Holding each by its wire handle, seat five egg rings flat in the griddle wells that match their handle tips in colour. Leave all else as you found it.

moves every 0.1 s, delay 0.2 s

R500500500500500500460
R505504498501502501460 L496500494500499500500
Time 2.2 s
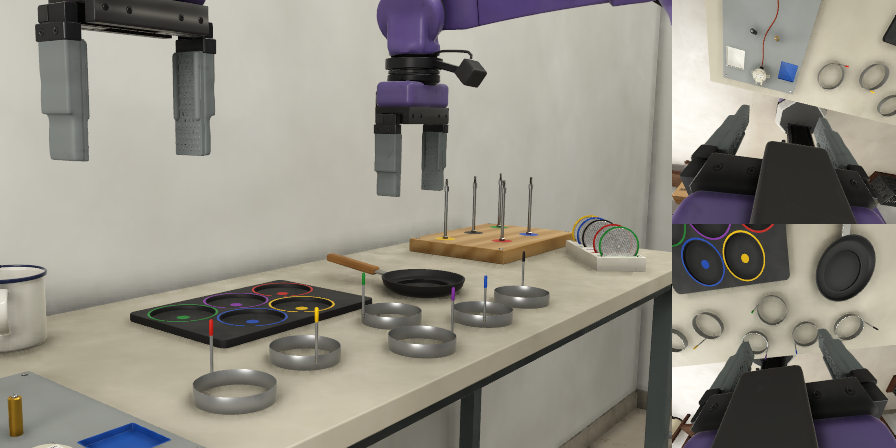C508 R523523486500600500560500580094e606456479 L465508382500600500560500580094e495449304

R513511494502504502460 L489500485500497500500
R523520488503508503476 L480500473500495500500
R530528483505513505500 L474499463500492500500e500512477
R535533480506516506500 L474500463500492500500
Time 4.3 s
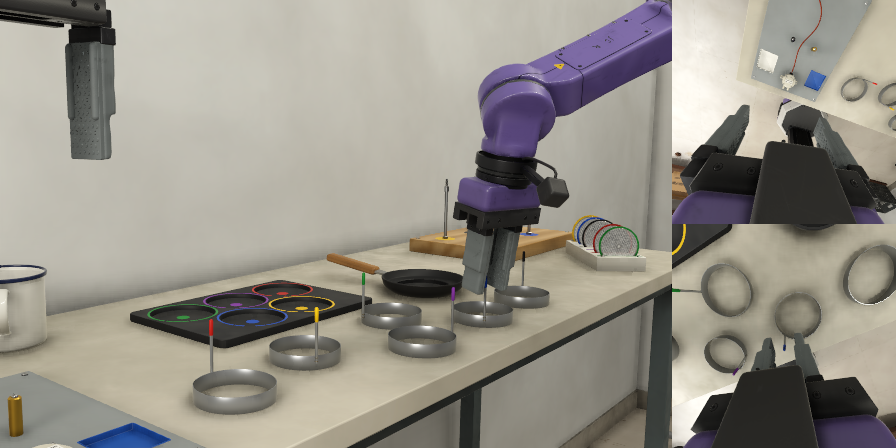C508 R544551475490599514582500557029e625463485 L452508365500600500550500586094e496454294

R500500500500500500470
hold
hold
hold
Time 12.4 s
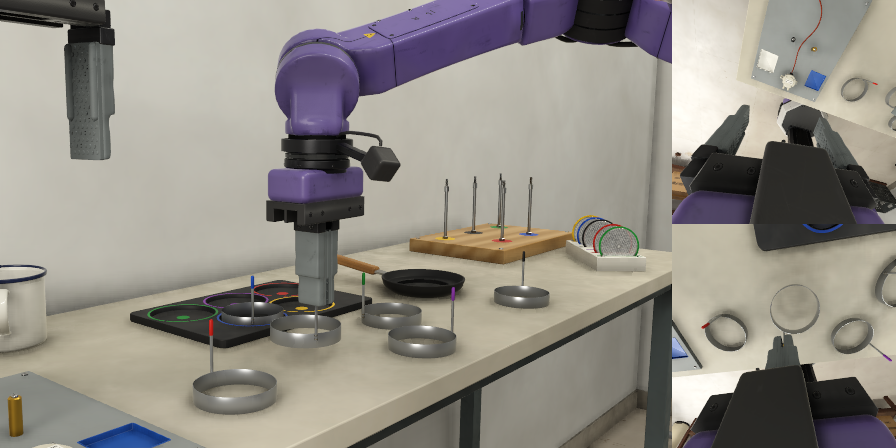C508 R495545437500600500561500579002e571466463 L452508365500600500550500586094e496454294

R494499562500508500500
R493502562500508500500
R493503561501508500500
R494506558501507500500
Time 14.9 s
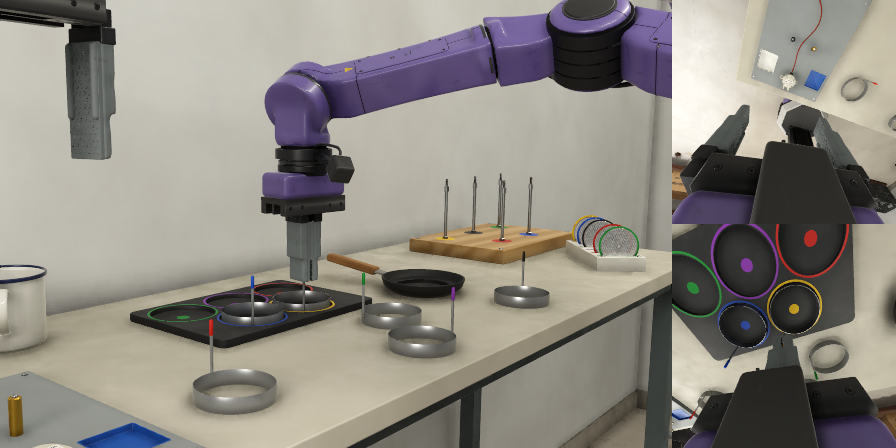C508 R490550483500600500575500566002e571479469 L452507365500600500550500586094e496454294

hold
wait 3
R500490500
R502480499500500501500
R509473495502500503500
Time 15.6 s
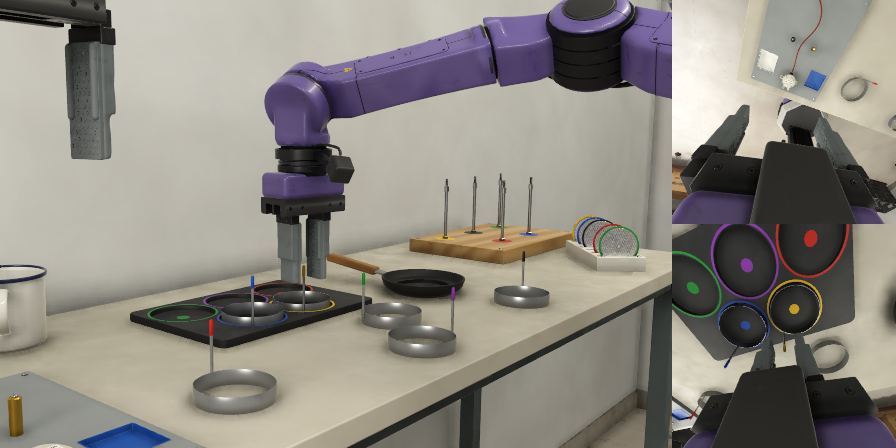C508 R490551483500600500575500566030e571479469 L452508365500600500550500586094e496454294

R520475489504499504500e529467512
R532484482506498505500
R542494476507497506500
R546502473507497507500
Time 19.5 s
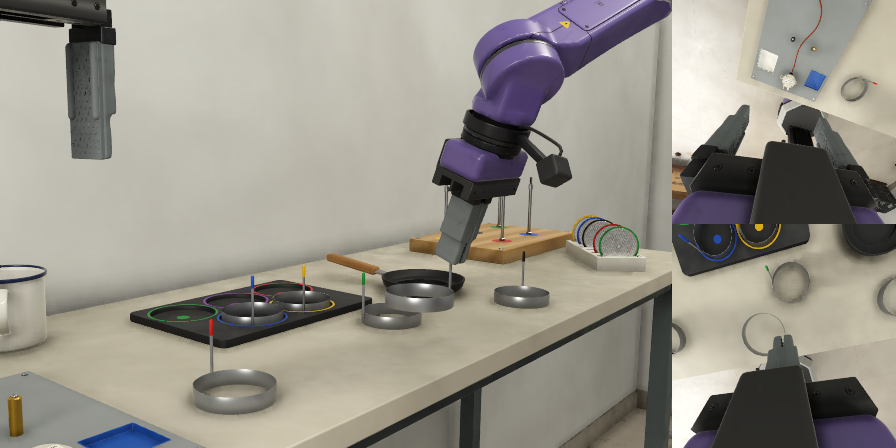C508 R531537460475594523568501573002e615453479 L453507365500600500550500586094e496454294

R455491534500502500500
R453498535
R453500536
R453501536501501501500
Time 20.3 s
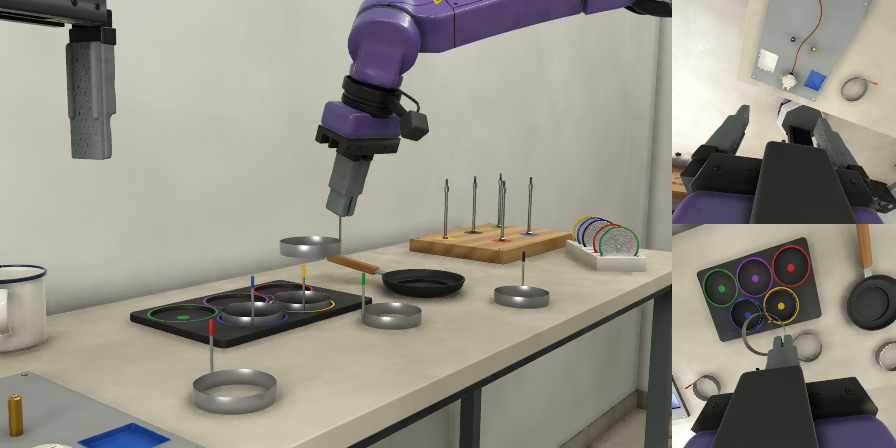C508 R498529484477594523571500571002e595457476 L452507365500600500550500586094e496454294

R455511534501501501500
R463524528
R472535521501501501500
R484538513501501501500
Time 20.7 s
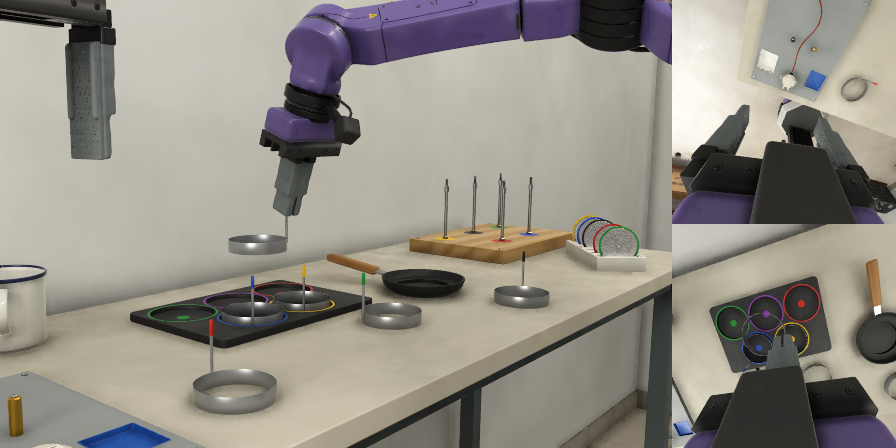C508 R481532497477594524572500570002e578467471 L452507365500600500550500586094e496454294

R493532507
R499520503
R500510500
hold
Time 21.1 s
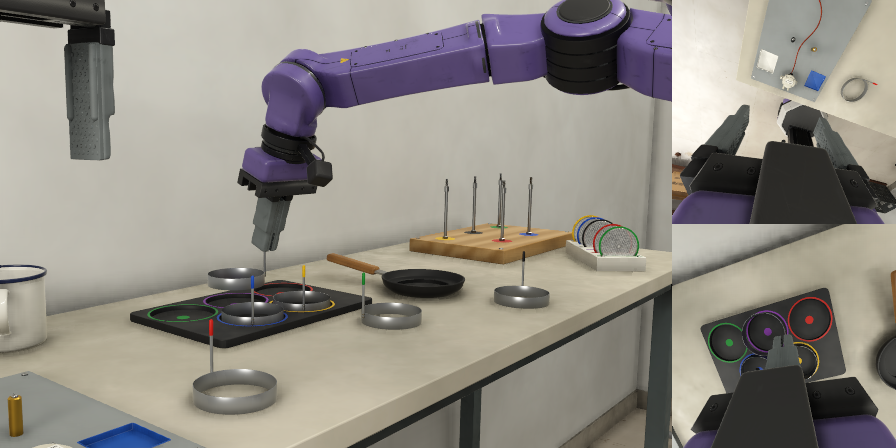C508 R476544501477594524573500569002e569480467 L452508365500600500550500586094e496454294

R500501500
hold
hold
R501501500
R500503499
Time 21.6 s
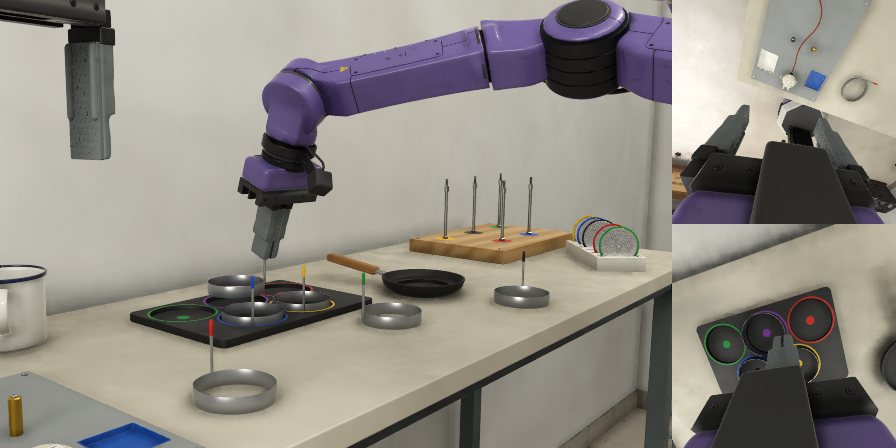C508 R476546501476594525573500569002e569481468 L452508365500600500550500586094e496454294

R500505499
R500505499
R500505500
R500506500
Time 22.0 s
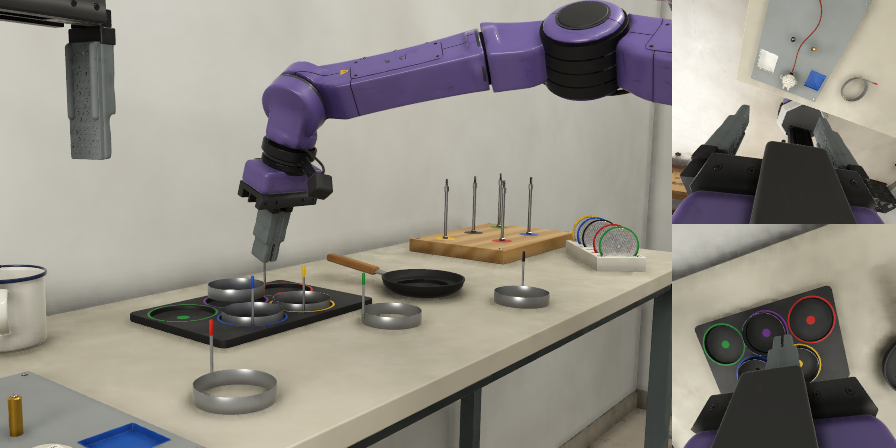C508 R476547501476594525573500569002e569481468 L452508365500600500550500586094e496454294

R500506500
R500506500
R500505500
hold
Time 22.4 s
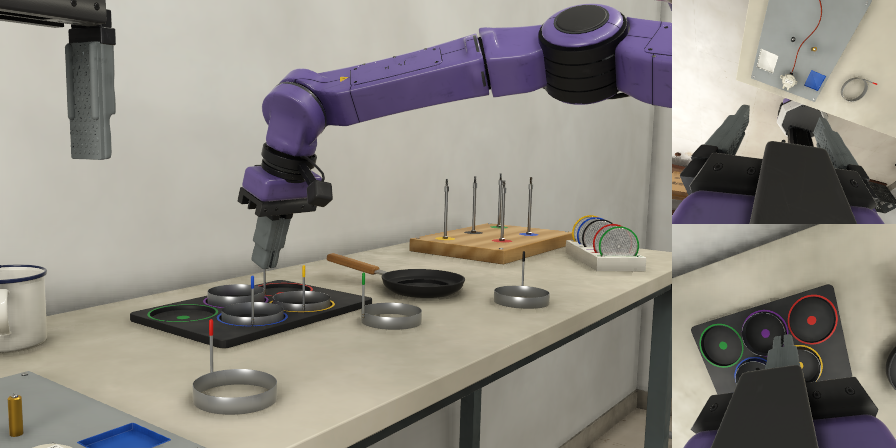C508 R476549501476594525573500569002e569482468 L452508365500600500550500586094e496454294

hold
R500500500500500500528
hold
hold
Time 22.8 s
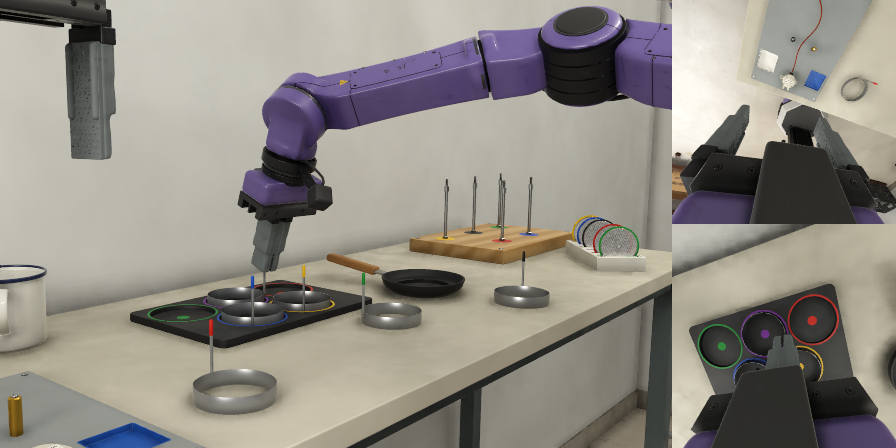C508 R476550501476594525573500569002e569483468 L452507365500600500550500586094e496454294

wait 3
R502489498
R504478496501501501500
R512470491505502504500
R521472485509504507500
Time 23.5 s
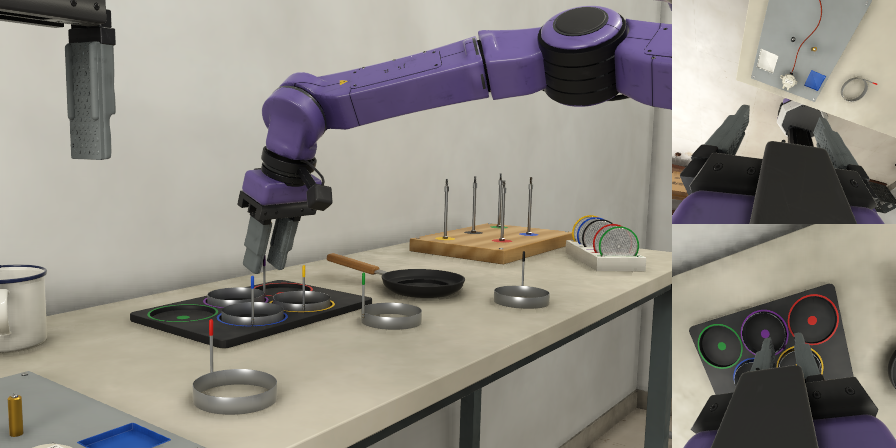C508 R476550501476594525572500569030e569482468 L452508365500600500550500586094e496454294

R532483477513505510500
R539494472514506511500e536454504
R542502469514506512500
R542504469514507512500
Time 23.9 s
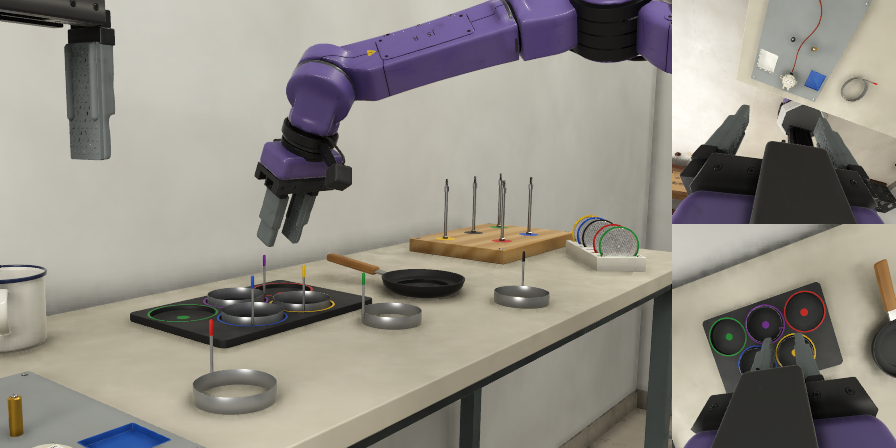C508 R482540496470589536576499566030e579468472 L452508365500600500550500586094e496454294

R542505468514507512500
R541505469514506510500
R535504474511505508500
R527503480508504506500
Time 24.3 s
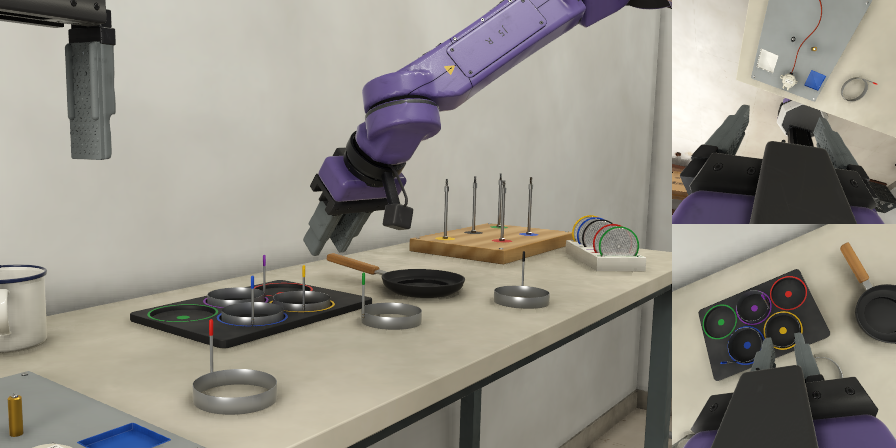C508 R498541484461575554581500559030e589454469 L452508365500600500550500586094e496454294

R516502488
R508501495
hold
hold
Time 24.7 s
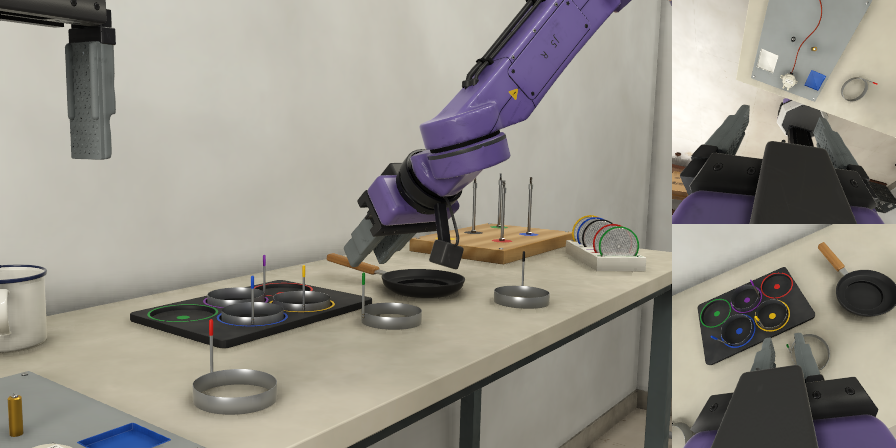C508 R509542476458564564584501555030e589449464 L452507365500600500550500586094e496454294

hold
hold
R498509502
R496517505
R495521508
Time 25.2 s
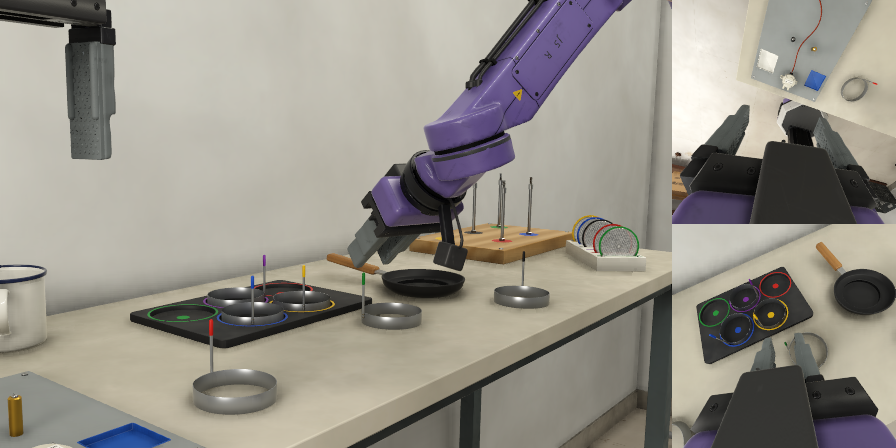C508 R509542476458564564584500555030e589448464 L452507365500600500550500586094e496454294

R495518508
R497512504
R499505502
hold
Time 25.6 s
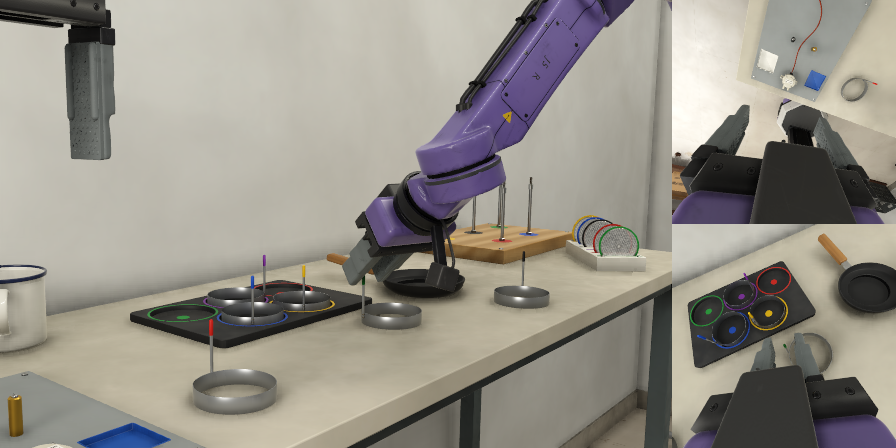C508 R508548478458565564584500555030e585452465 L452508365500600500550500586094e496454294

hold
hold
R500500500500500500470
hold
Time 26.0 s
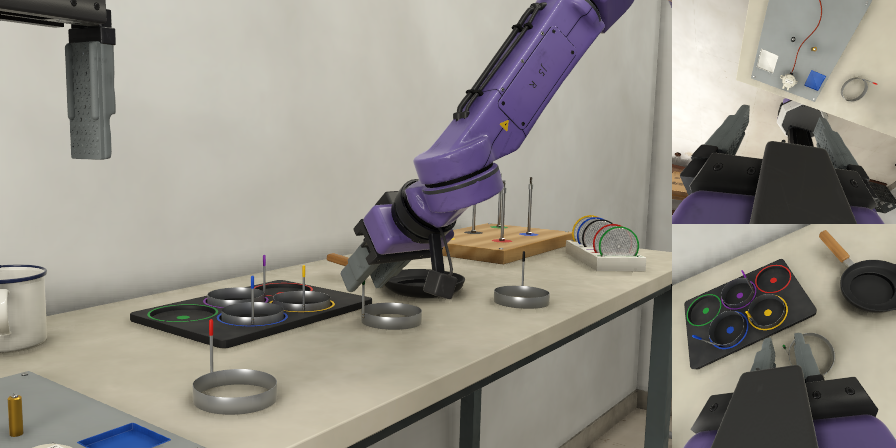C508 R507550479458564564584500555030e584453465 L452507365500600500550500586094e496454294

hold
hold
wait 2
R500489500
R500476500500499500500
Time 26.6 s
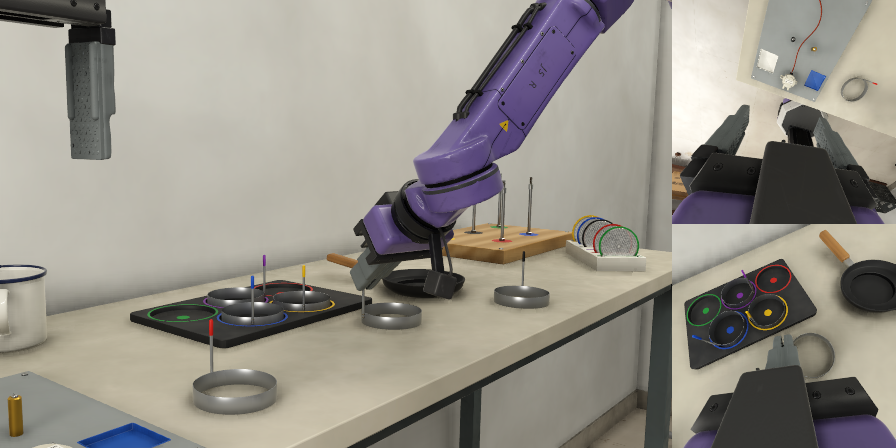C508 R507550479458564564584500555002e584453465 L452508365500600500550500586094e496454294

R496461499500497500500e522483500
R490452499500496500500e523483499
R475454498500495500500
R461464498500495500500
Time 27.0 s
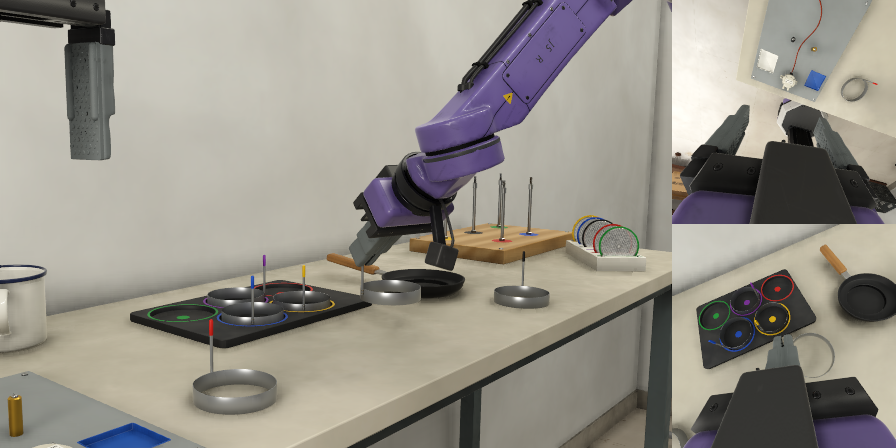C508 R507540478457565563582500557002e588450465 L452508365500600500550500586094e496454294

R448480498500494500500
R441491497500493500500
R439498497500493501500
R439500497501493501500
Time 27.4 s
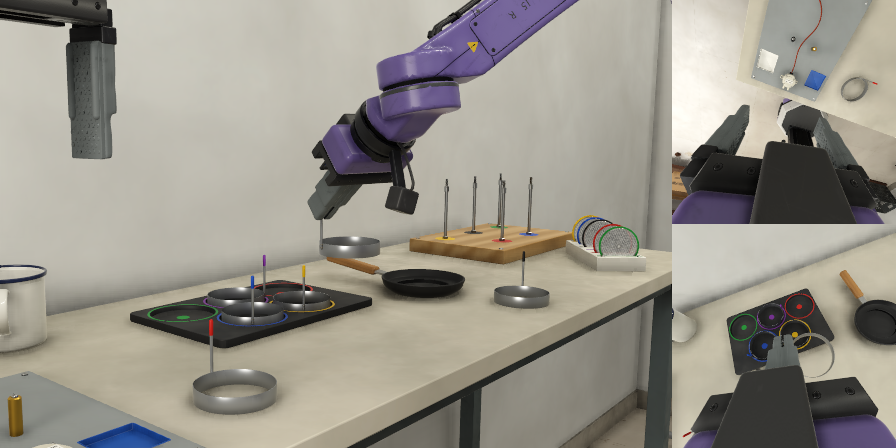C508 R492528478453565560578500562002e588448463 L452507365500600500550500586094e496454294

R439501496501492501500
R439502496500492501500
R439505496500492501500
R442510497500493501500
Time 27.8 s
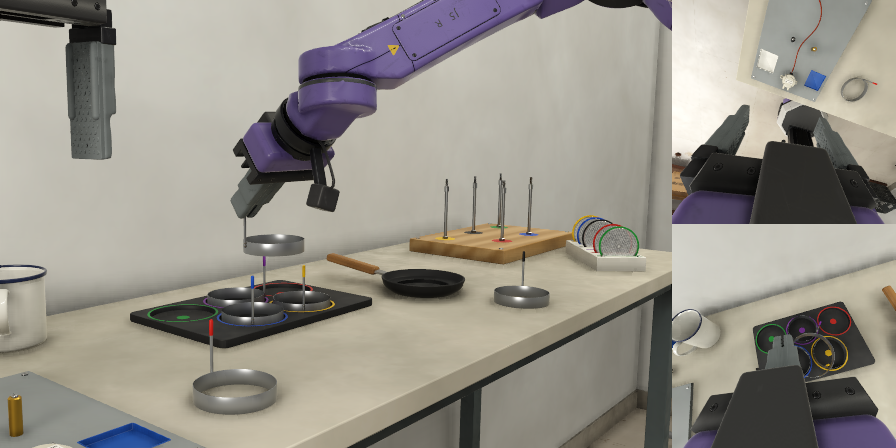C508 R468528477448565556573499569002e575457459 L452507365500600500550500586094e496454294

R451523497500494501500
R463535498501495501500
R478538498501496501500
R490532499501497501500
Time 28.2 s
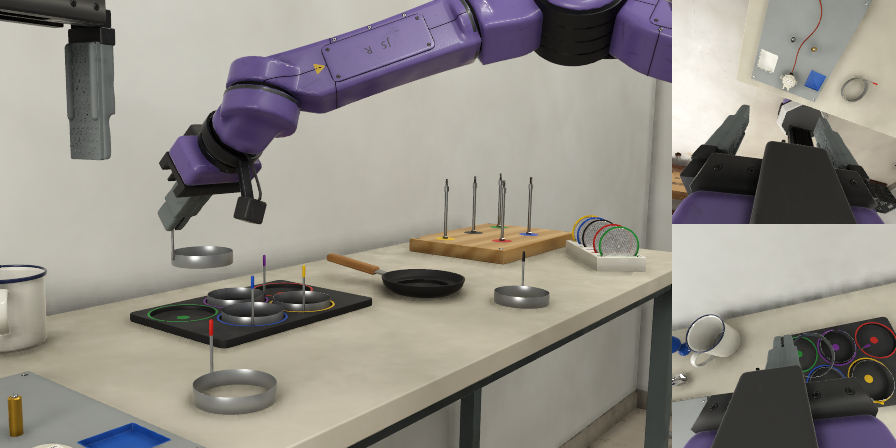C508 R448533476443565551567500574002e561472453 L452508365500600500550500586094e496454294

R498520500
R501511500
hold
hold
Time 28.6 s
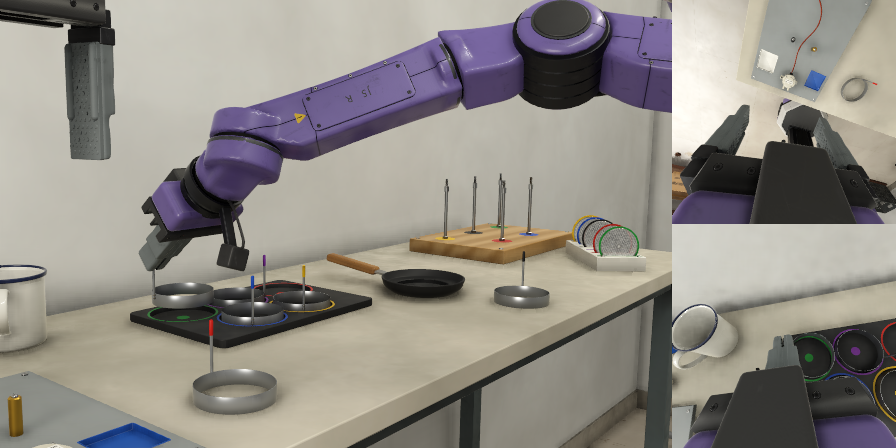C508 R444544476441564549564500577002e557484450 L452508365500600500550500586094e496454294

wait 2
R500502500
R500504499
R500506499
R500507499
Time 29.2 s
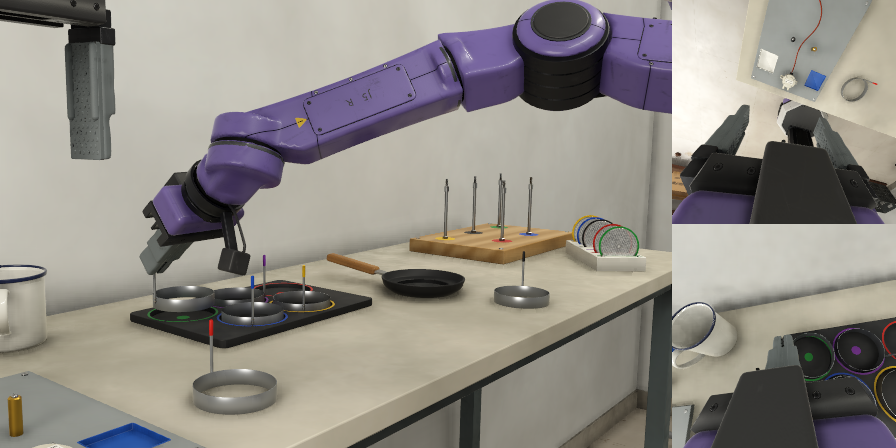C508 R444545476441564549564500577002e557484450 L452508365500600500550500586094e496454294

R500507500
R500507500
R500506500
hold
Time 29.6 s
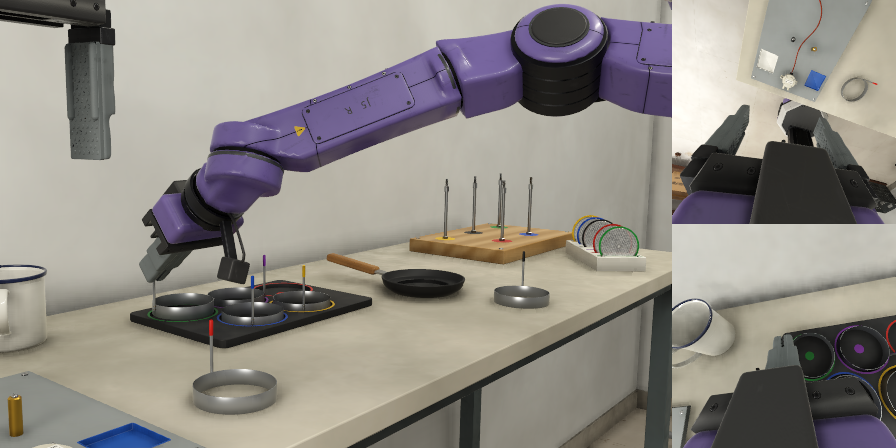C508 R444547475441564549564500577002e556486450 L452508365500600500550500586094e496454294

hold
R500501500500500500528
hold
hold
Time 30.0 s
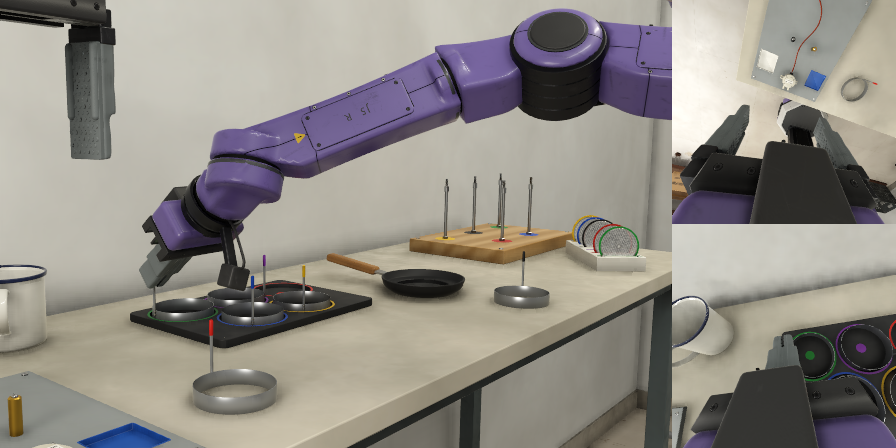C508 R444549475441564549564500577002e556487449 L452507365500600500550500586094e496454294

R500499500
hold
hold
hold
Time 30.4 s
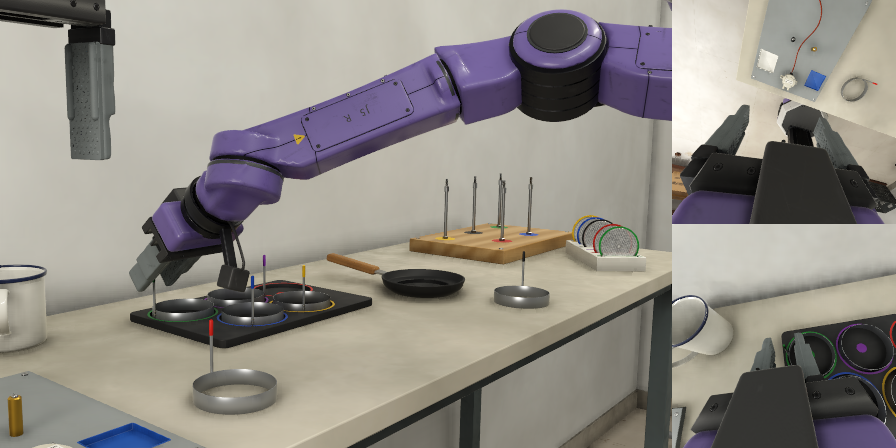C508 R444549475441564549564500577030e556487449 L452508365500600500550500586094e496454294

R504492496
R509484490499499500500
R516478477499497498500
R522480464498495496500
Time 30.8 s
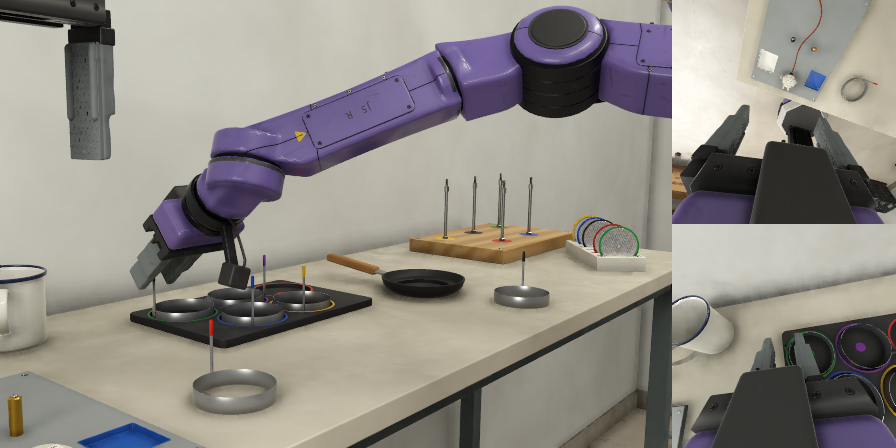C508 R445547474441564549564500577030e556486450 L452508365500600500550500586094e496454294

R525486454497493494500
R526492449496491493500
R527496447495490492500
R527498446495489492500
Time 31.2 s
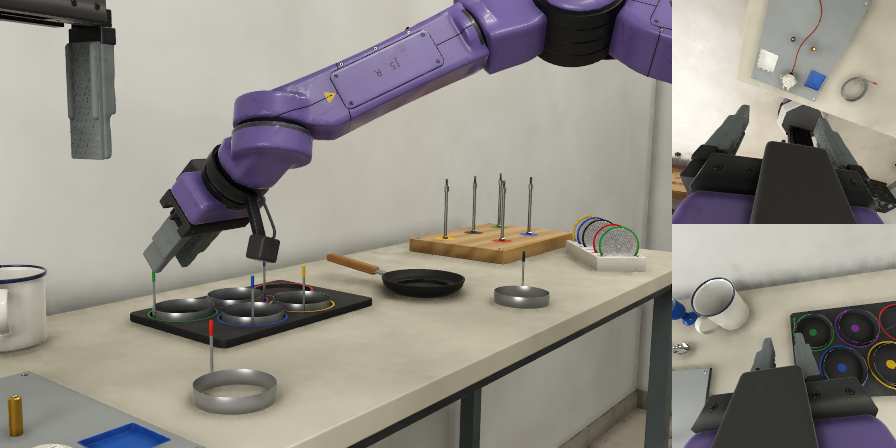C508 R453541461441568543559499581030e561473452 L452507365500600500550500586094e496454294

R527498446495489492500
R527498447496489492500
R527499448496490492500
R525502451496491493500
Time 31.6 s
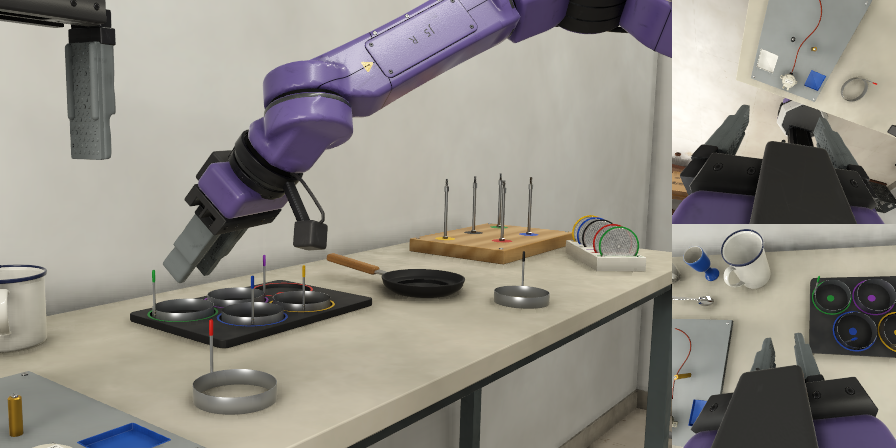C508 R462539441442576531547499588030e565464452 L452507365500600500550500586094e496454294

R520506460497493495500
R514510472498495497500
R507509485
R503506495499499499500
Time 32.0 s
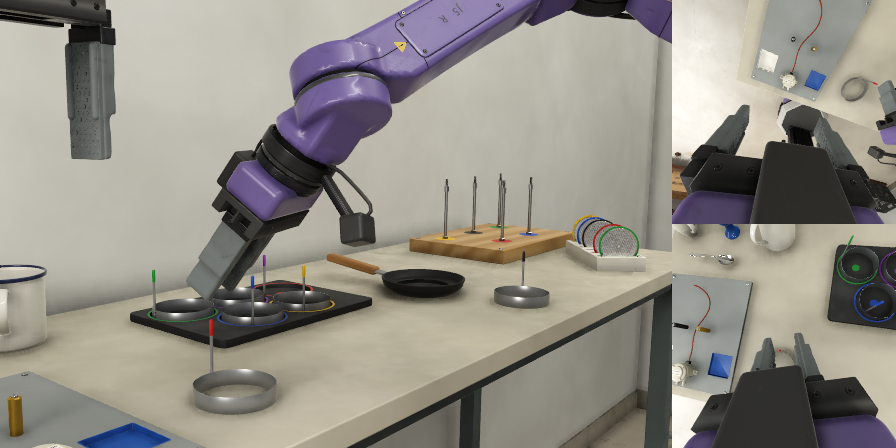C508 R471540424445581522537500593030e566460451 L452507365500600500550500586094e496454294

hold
hold
hold
R498508501
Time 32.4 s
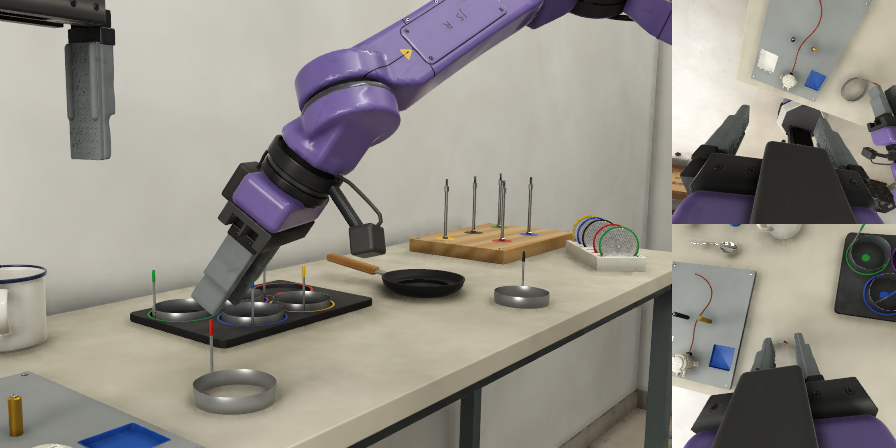C508 R472542422446582520535500594030e566461450 L452508365500600500550500586094e496454294

R495517501
R494522502
R494519502
R497512501
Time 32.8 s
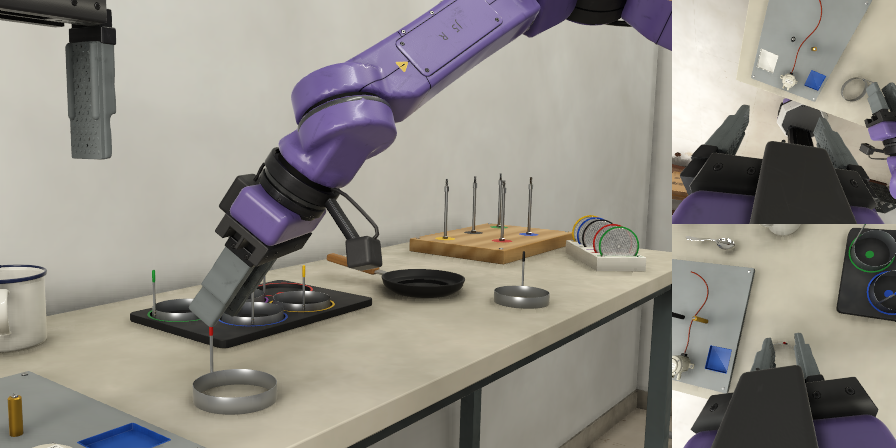C508 R471546422446582520535500594030e565462450 L452507365500600500550500586094e496454294

R499506501
R500501500500500500500
hold
hold
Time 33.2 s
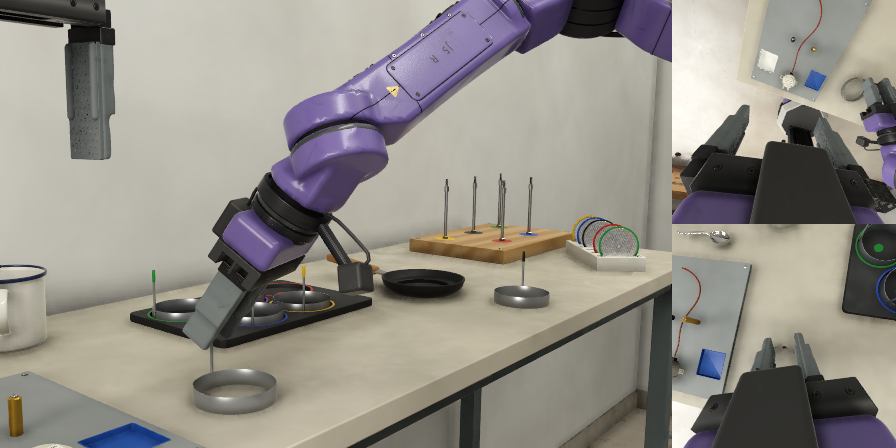C508 R470551422446582520535500594030e563466450 L452507365500600500550500586094e496454294

R500500500500500500470
hold
hold
hold
hold
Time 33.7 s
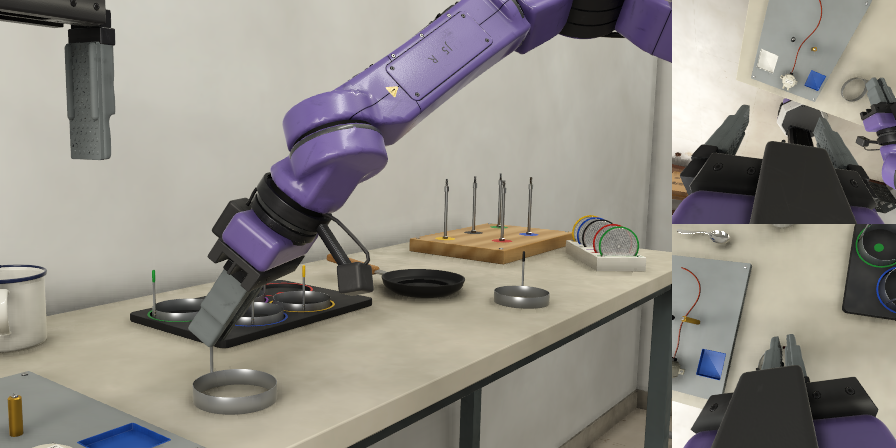C508 R470551422446582520535500593003e563466450 L452508365500600500550500586094e496454294

hold
R500488501500501500500
R501475502500502500500
R501460510500503500500
R502455520500505500500
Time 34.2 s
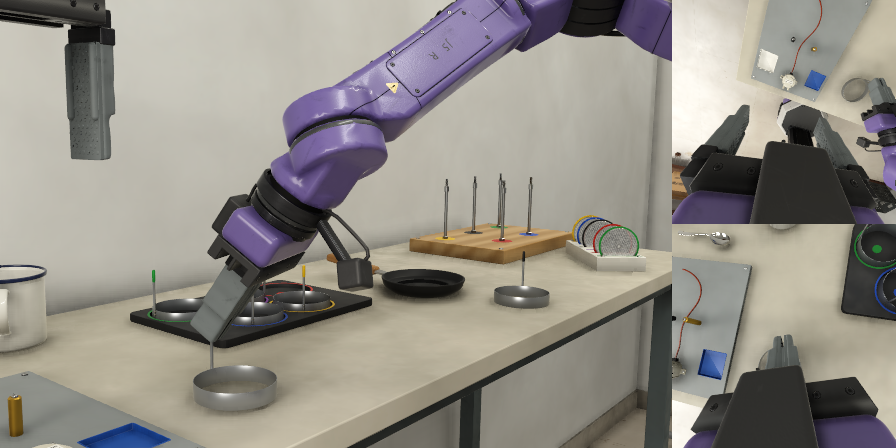C508 R469548423446582521536500593002e563465450 L452508365500600500550500586094e496454294

R503460536500506500500
R504472549500507500500
R505484559500508500500
R505492563500509500500
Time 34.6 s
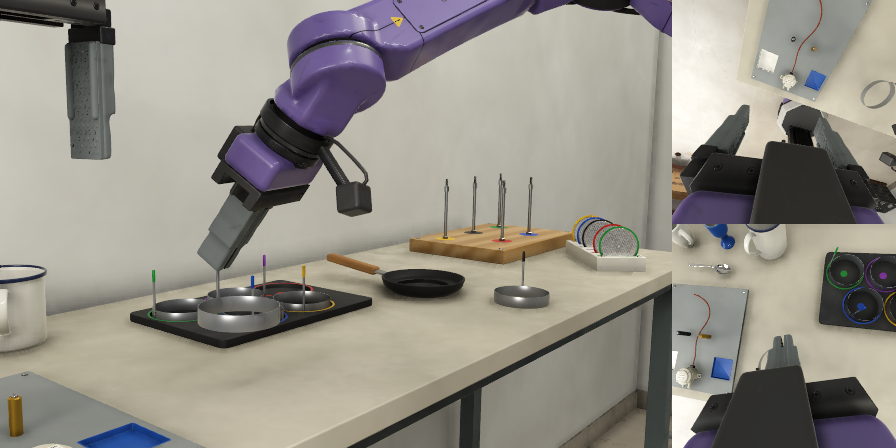C508 R470533432447582524542500591002e568459452 L452507365500600500550500586094e496454294

R506495564500509500500
R506496563500510500500
R506496563500510499500
R506496563500510499500
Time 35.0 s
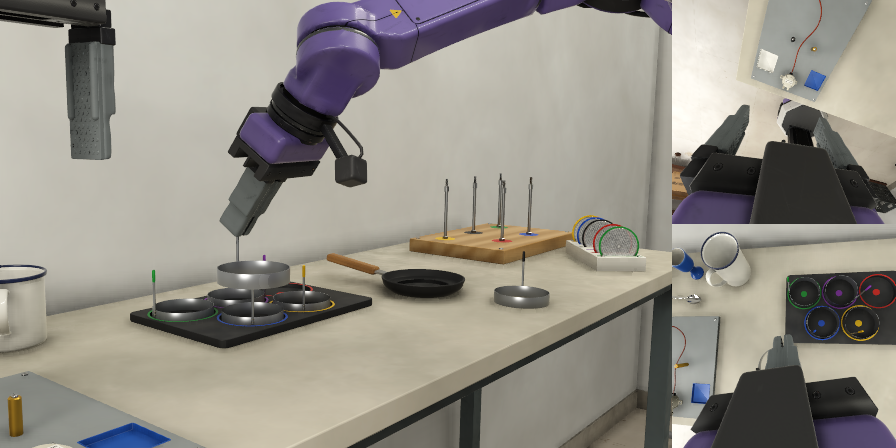C508 R473530455450582529551500586002e575458461 L452508365500600500550500586094e496454294

R506496563500510500500
R506496563501510500500
R506496563501510500500
R506496562500509500500
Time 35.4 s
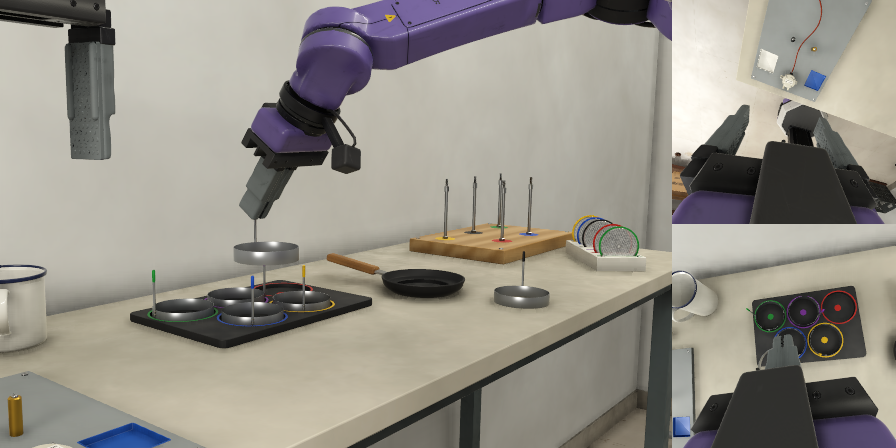C508 R475528479455582535562500578002e580460467 L452508365500600500550500586094e496454294

R506496562500509500500
R505496563500509501500
R505502562501509501500
R505511558501508500500
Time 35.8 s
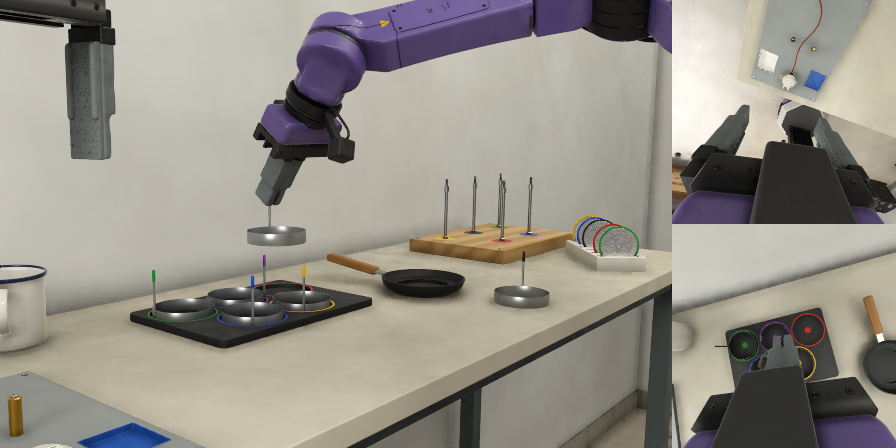C508 R477527502460582540571500570002e581464472 L452507365500600500550500586094e496454294

R504528545501507500500
R503541531501506500500
R501543515501505501500
R500535505500504501500
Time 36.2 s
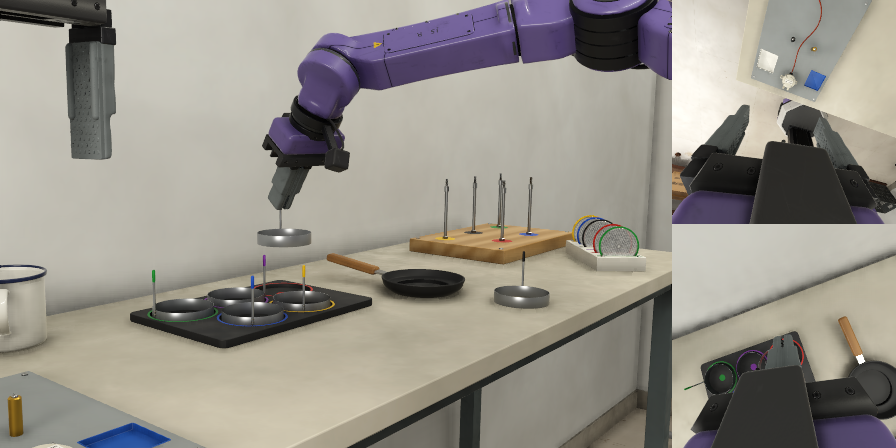C508 R479533522464582544578500563002e579473474 L452507365500600500550500586094e496454294

R500521500
R500510499500501500500
hold
R500501499
